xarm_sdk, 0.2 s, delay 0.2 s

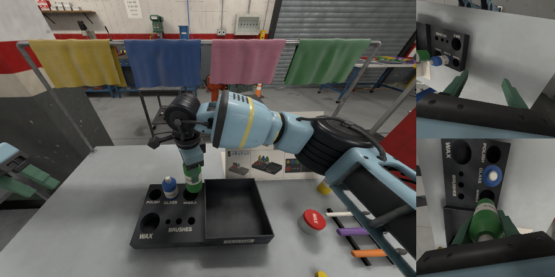R 482 33 980, 0 -1 -100, 94 34 -1, 54. L 417 411 1022, 1 -36 -93, 0 93 -36, 75. Base. Camera 195 -4 1336, 79 -4 -62, -5 -100 0
right.set_servo_cartesian([482.5, 32.8, 980.4, -179.5, 0.5, 110.0])
right.set_gripper_position(416)
left.set_servo_cartesian([417.3, 410.6, 1022.4, -159.1, 0.4, -180.0])
left.set_gripper_position(581)
base.move(0.0, 0.0, 0.0)

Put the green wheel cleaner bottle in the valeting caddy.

right.set_servo_cartesian([482.3, 38.7, 943.4, -179.6, 0.4, 110.0])
right.set_gripper_position(372)
left.set_servo_cartesian([417.2, 410.4, 1022.5, -159.1, 0.4, -180.0])
base.move(-0.2, -0.1, 0.0)
